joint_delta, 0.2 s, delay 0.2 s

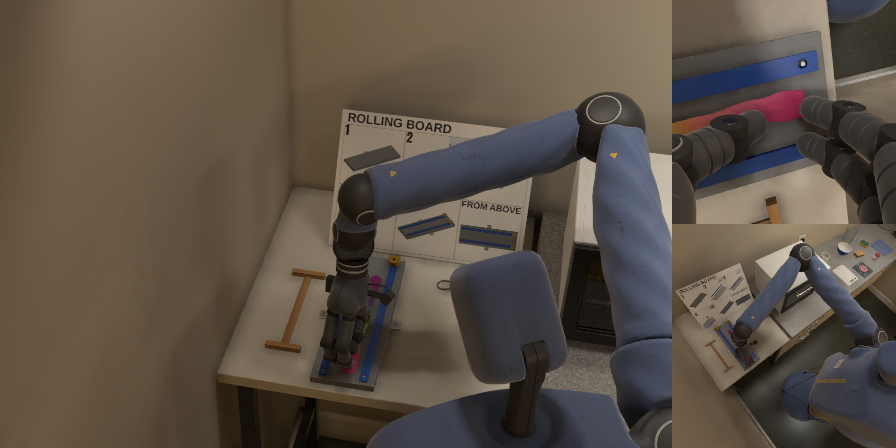R joints 112 8 -112 104 -61 27 40, 626 141 49, -19 7 -98, -82 54 20, 23, tips 0 -24 177, 15 21 178, -15 21 179. Torso joints 635. Base. Camera -790 327 1527, 77 -9 -63, -12 -99 0

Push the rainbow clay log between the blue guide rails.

R517503509501493518502499t500501499i500501500m500500500 B500500500
